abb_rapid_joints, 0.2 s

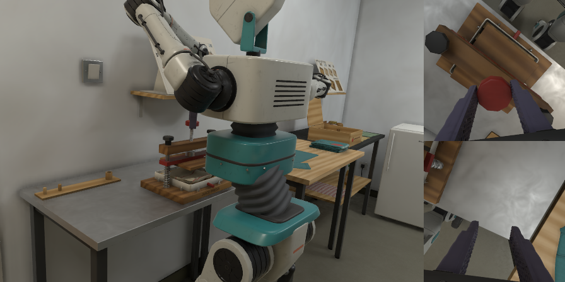R joints 96 83 -77 127 -78 104 -155, 323 -354 236, 0 1 -100, 35 -94 -1, 50. L joints 132 2 -112 100 -50 69 130, 347 -44 250, 1 1 -100, -75 66 0, 51. Torso joints 361. Base. Camera -505 806 450, 65 -73 -21, -74 -67 7
T_ROB_R: MoveAbsJ [95.9,83.4,-77.0,126.8,-77.6,104.3,-155.2], vmax, fine, tool0;
T_ROB_R: g_MoveTo 50.3;
T_ROB_L: MoveAbsJ [131.7,1.8,-111.8,99.6,-49.5,69.1,130.2], vmax, fine, tool0;
T_ROB_L: g_MoveTo 50.8;
Set_torso [360.6];
Set_base [0.0,0.0,0.0];

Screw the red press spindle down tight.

T_ROB_L: MoveAbsJ [126.8,3.6,-107.3,99.3,-54.3,73.1,106.6], vmax, fine, tool0;
T_ROB_L: g_MoveTo 40.8;
Set_base [0.0,0.1,0.0];
